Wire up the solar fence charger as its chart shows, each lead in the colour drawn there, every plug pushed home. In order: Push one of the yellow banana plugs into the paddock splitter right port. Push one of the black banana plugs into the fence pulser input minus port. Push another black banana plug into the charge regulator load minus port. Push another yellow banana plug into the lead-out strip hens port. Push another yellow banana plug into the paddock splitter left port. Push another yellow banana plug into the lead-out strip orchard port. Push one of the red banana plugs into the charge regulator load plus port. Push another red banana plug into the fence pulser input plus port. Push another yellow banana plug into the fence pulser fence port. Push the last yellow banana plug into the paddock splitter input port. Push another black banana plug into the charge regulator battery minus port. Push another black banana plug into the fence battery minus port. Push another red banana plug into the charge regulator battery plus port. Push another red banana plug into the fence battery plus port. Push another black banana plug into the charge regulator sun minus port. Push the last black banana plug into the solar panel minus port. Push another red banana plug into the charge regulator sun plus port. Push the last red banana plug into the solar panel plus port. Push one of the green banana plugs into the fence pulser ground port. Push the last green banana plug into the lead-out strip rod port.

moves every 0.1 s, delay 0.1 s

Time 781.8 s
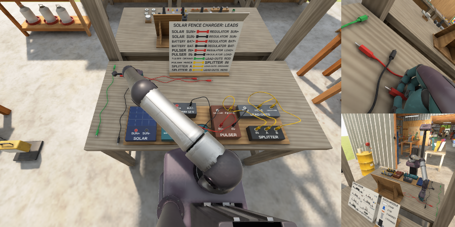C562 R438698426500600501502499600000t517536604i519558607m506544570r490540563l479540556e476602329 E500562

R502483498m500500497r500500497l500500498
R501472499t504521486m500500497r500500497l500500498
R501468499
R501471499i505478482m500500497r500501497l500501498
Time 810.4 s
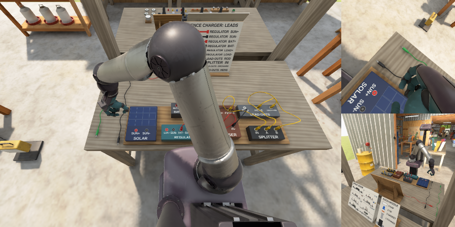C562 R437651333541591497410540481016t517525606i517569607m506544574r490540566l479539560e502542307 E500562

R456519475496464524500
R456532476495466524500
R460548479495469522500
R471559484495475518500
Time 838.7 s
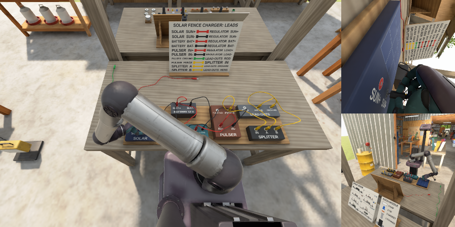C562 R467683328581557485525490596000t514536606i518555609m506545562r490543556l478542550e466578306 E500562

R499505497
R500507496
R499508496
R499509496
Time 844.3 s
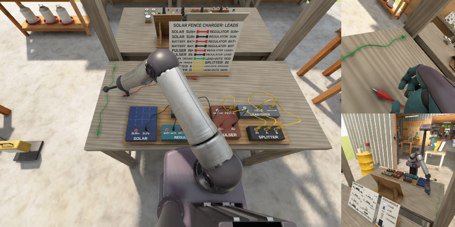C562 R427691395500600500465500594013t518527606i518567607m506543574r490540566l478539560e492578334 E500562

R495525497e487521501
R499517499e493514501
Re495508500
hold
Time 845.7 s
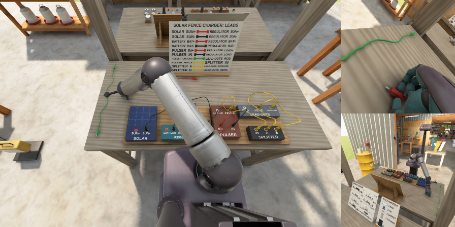C562 R425698395500600500464500593005t517532606i518560607m506543574r490540566l478539560e488583334 E500562

Rt500497500i500496501
Rt500499500i500500501
Rt501510496i501492496m500500499r500501499l501500498
Rt502521490i503484490m500500497r500500497
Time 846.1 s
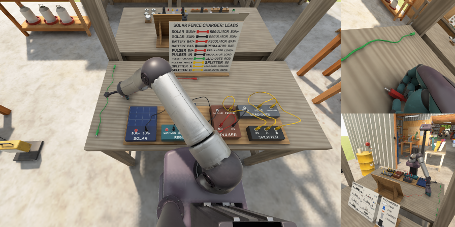C562 R425698395500600500464499593003t517532606i518558607m506543574r490540565l478539559e488583334 E500562

Rt503525485i505479485m500500497r500500497l501500497
Rt503523486m500500497r500500497
R501497499i504479485m500500497r500500497l501500498
R501492499m500500497r500500497l501500498
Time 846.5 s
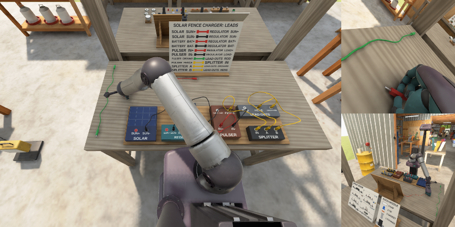C562 R425698395500600500464500593000t517536605i519558607m506543570r490540562l479540556e488583334 E500562

R501483500i505478484m500500497r500500497l500500498
R501473500
R501468499i505478483m500500497r500501497l500500498
R501472498
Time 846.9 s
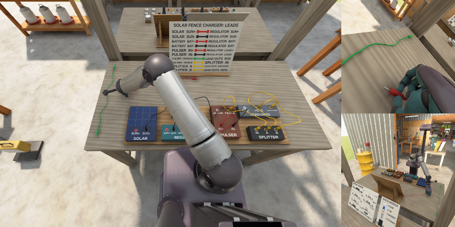C562 R425691395500600500464500593000t517536605i519558608m506543566r490540559l479540554e491578334 E500562

R502480499m500500497l500501498
R501489499
Rm500501498r500501499l500501499
hold
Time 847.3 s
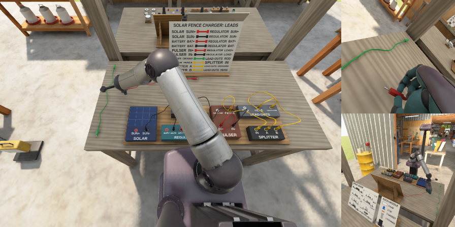C562 R425686395500600500464500593000t517536605i518558608m507544563r490541557l478541552e493575334 E500562

hold
R502491496m500501500r499502499l500501499
R503481491500500499500
R504463484501501496500e504472485
R505448476502503494500
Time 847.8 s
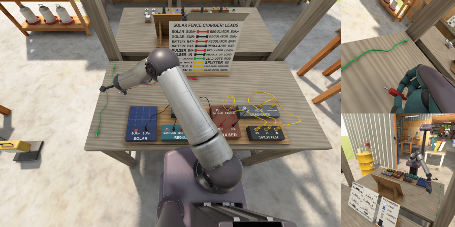C562 R426683393501600500464500593000t517536605i518558608m506545563r490543556l478542551e495571332 E500562

R506439467503504492500
R508437459504504490500
R510442451504505488500
R511450443505506486500
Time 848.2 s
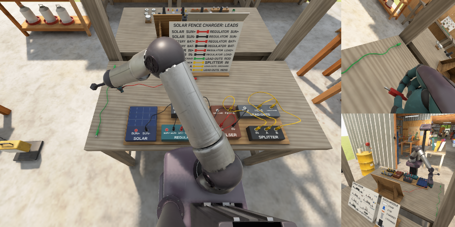C562 R428663383510599504468499595000t517537605i518558608m506545563r490543556l478542551e497555321 E500562

R513463435505507483500
R515475429505508481500e487480460
R520487426505509479500
R525494427505509478500
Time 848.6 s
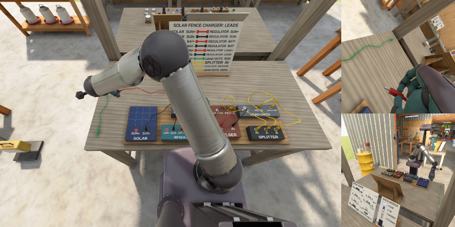C562 R432651362529595508476499597000t517537605i518558608m506545563r490543556l478542551e494547307 E500562

R536499433505510477500t504520487i506477482
R546500442504510477500
R558501454504510478500
R566501466503509479500
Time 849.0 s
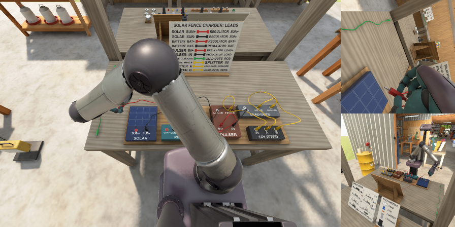C562 R445650340553585508487499599000t518536605i518557608m506545563r490543556l478542551e490545300 E500562

R572503476502508480500e502494491
R575504484501508481500e504494494
R576507487501507483500
R575511489501506486500
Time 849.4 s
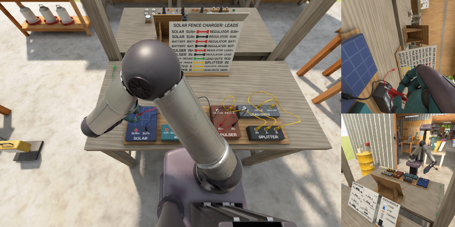C562 R470651332571571505495498600000t518536605i518557608m506545563r490543556l478542551e492543297 E500562

R572521489501505488500
R566530491500505490500
R551537493500504492500
R535539495
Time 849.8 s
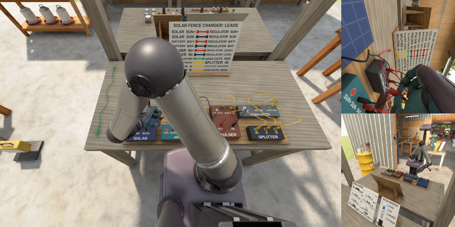C562 R493658328580560500501498600000t518536605i518557608m506545563r490543556l478542551e490546301 E500562

R519534496
R509525498
R504515498
R502506499500500500500
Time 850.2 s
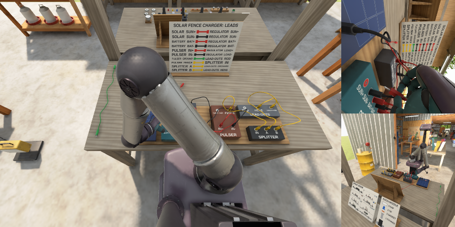C562 R500669327582558499503498600000t518536605i518557608m506545563r490543556l478542551e484553305 E500562

R501502499
hold
hold
hold
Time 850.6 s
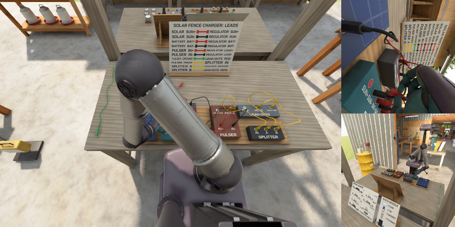C562 R500670327582558499503498600000t518536605i518557608m506545563r490543556l478542551e483553305 E500562

hold
R503505500
R504512501t503520488i506478481
R505516501e488514503
R504517501
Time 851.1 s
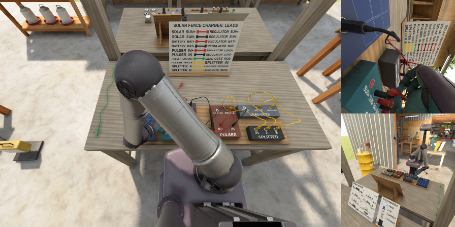C562 R501672327582558499503498600000t518536605i518557608m506545563r490543556l478542551e481556306 E500562

R503514500
R502511500
hold
R501503499
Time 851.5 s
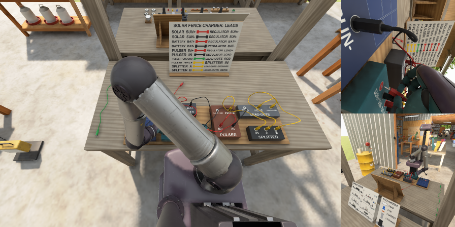C562 R501677328582558499503498600000t518536605i518557608m506545563r490543556l478542551e479559307 E500562

R501502499
hold
hold
R499501498
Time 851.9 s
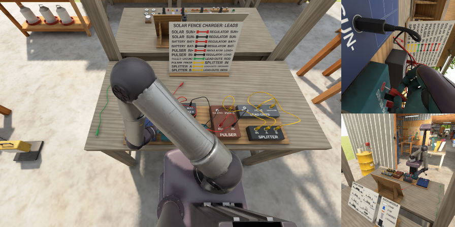C562 R501678328582558499503497600000t518536605i518557608m506545563r490543556l478542551e478560307 E500562

R498500497
R497500496
R496500496
R496501496
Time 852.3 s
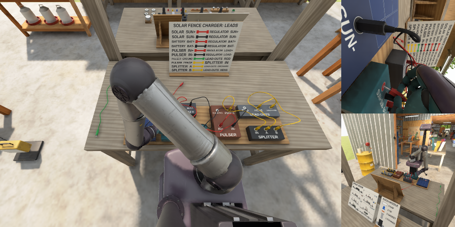C562 R501677327582558499503497600000t518536605i518557608m506545563r490543556l478542551e478560306 E500562

R495501496
R494500497
R492500498
R491501500
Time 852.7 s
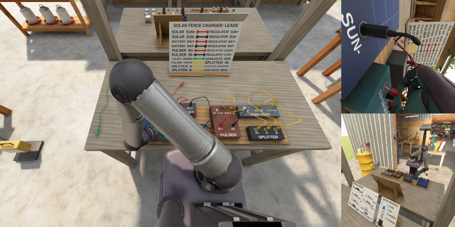C562 R499677326582558499503497600000t518536606i518557607m506545563r490543556l478542551e477560306 E500562

R491502501
R491503501
R490503501
hold
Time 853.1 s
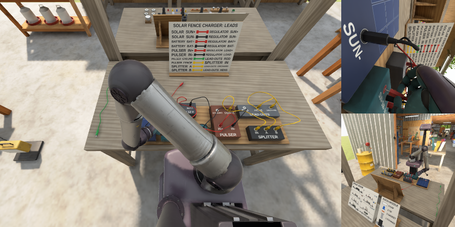C562 R497678327582557499503497600001t516536606i518557608m506545563r490543556l478542551e477561307 E500562

hold
Rt505522486i506478481
hold
hold
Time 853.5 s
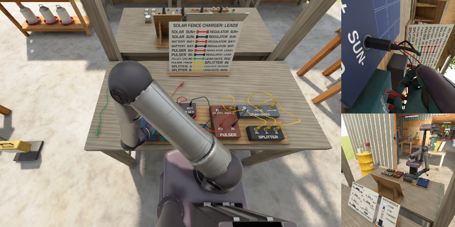C562 R496678327582557499503497600001t516535607i519557607m506545563r490543556l478542551e476562306 E500562

R497500498
hold
hold
hold
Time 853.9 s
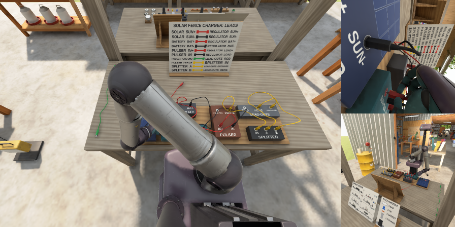C562 R495678327582557499503497600001t516535607i519557607m506545563r490543556l478542551e476562306 E500562

Rt506523484
hold
hold
R496500498
R495501498
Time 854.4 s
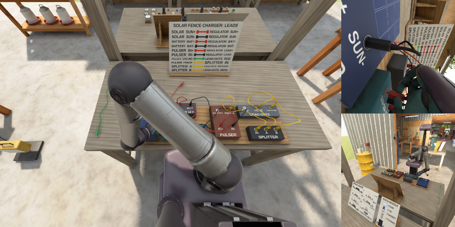C562 R495678327582557499503497600001t516535607i519557607m506545563r490543556l478542551e476562306 E500562

R496502498
R498504497
R500505497i505479482
R500507497
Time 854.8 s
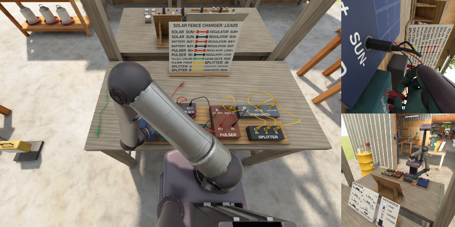C562 R495679327582557499503497600001t516535607i519557607m506545563r490543556l478542551e476562307 E500562

R499508496
R499508496
R499508496
R499507495
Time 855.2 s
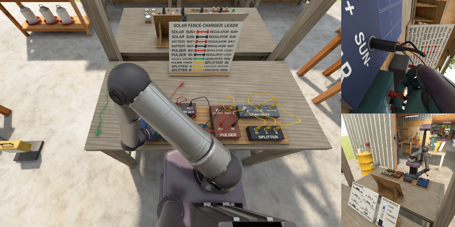C562 R495680327582557500503497600001t515535607i519557607m506545563r490543556l478542551e475564307 E500562

Rt506525482i506477484
hold
hold
R500505496
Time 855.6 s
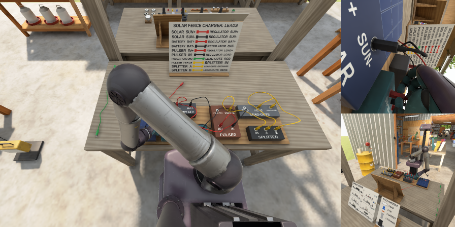C562 R495681327582557500503497600000t514536607i518558608m506545563r490543556l478542551e475564307 E500562

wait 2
R501504496t507522485i505478485m500500501r500500501l500500501
R501502496t505511493i502489493m500499505r500500503
R502501496t504497500i500504499m500499506r500498507l501499504
R502499496t503491500i499509500m500498508r500498508l501498505
Rt502489501i499509500m500499507
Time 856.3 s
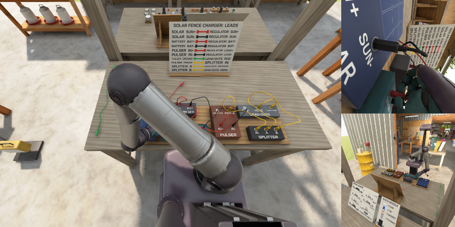C562 R495681326582558499503498600005t517533606i518562607m507544569r490541562l478541555e475563307 E500562

R502497498t501492501i499508501r500499504
Rt500498500i499502500l500500502
Ri500499500r500500503
hold
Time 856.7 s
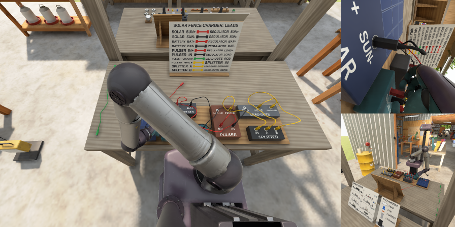C562 R496680326582558499502498600014t517526607i517568608m506543574r490540566l478540558e476563307 E500562

Rl501500501
hold
Rr501500500
Rl500499501
hold
R502500500r500500499
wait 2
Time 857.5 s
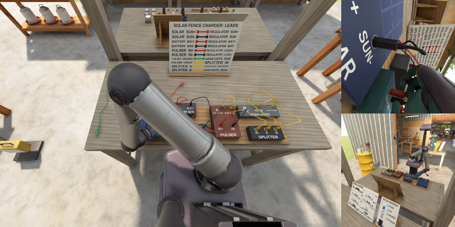C562 R496680326582558499502498600014t517527607i517567607m507543574r491540566l479539560e476563307 E500562

R496495500t500499500i500501500r499500500
R490489500m500501501
R487478500t500499500
R488468500500501501500
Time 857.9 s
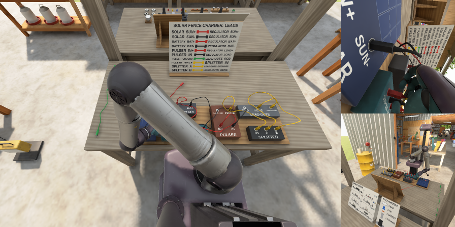C562 R493677326582558499503498600015t517526606i517568608m507544574r490540566l478539560e477561306 E500562

R492453501500504502500e528464487
R497442504500508505500
R505442521501513508500
R514451539502518510500
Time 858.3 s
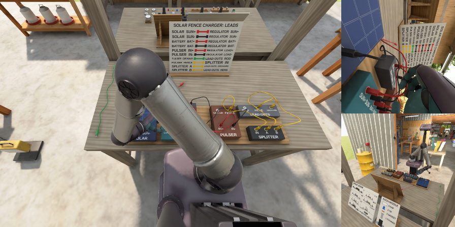C562 R491660328578562493510498599015t517526606i517568608m507544575r490540566l478539560e489547302 E500562

R521466558503523512500
R525478568504527514500
R526487572506530517500
R527492571508533518500e523502524
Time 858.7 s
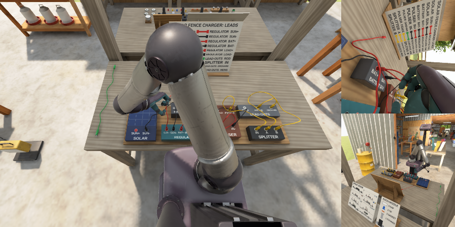C562 R497651349562574475540498592015t517526606i517568608m507544575r490540566l478539560e503541307 E500562

R527495567511534518500
R526497563513535517500
R525498560515535516500
R525499559516535514500
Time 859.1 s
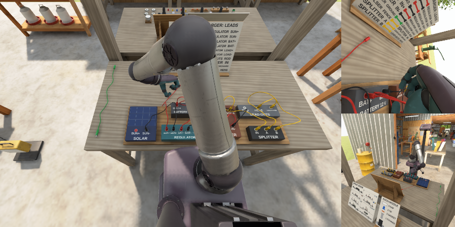C562 R505651371533588466574498568015t517526606i517568608m507544575r490540566l478539560e509544315 E500562

R525503559517536512500
R525508560518535511500e506525531
R525517560519534509500e502532534
R523528558519532506500
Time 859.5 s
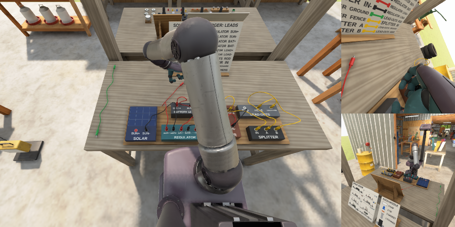C562 R512653392508597477595499531015t517526606i517568608m507544575r490540566l478539560e512552326 E500562

R520543549517529504500
R515555538515525502500e504549539
R510560522513520501500
R506557510510516501500
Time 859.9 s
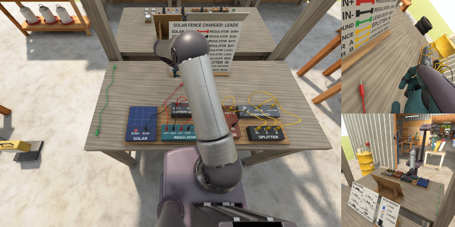C562 R517670407501600493600499500015t517526606i517568608m507544575r490540566l478539560e513568338 E500562

R502545501507511501500
R501531499505507500500
R501516498503503500500
R501507499
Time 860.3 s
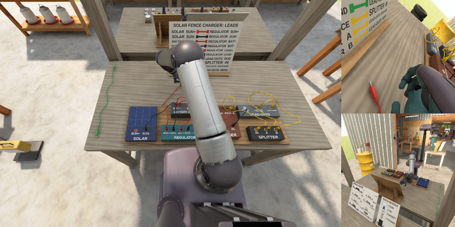C562 R518683408500600500599500490015t517526606i517568608m507544575r490540566l478539560e512575342 E500562

hold
hold
R501499499
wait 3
R501498498
hold
